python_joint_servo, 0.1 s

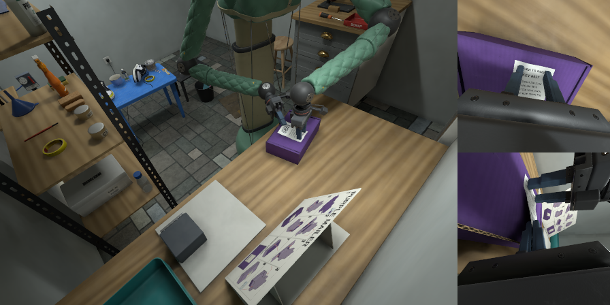R joints -17 28 -29 117 -58 -45 -10, 568 -227 93, 96 -13 -25, 25 -4 97, 0. L joints 57 8 -91 86 52 -85 112, 661 -195 90, 8 5 -100, 52 -85 0, 38. Torso joints 931. Base. Camera 1234 -705 860, -63 18 -76, 41 90 -13
right.servo_j([-0.302, 0.496, -0.502, 2.039, -1.013, -0.789, -0.176])
right.gripper.move(0.000)
left.servo_j([0.995, 0.132, -1.586, 1.493, 0.909, -1.478, 1.960])
left.gripper.move(0.038)
torso.move(0.931)
base.move(0.000, 0.000, 0.000)

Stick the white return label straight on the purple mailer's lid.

right.servo_j([-0.302, 0.497, -0.501, 2.039, -1.009, -0.787, -0.175])
left.servo_j([0.990, 0.130, -1.589, 1.484, 0.904, -1.470, 1.956])
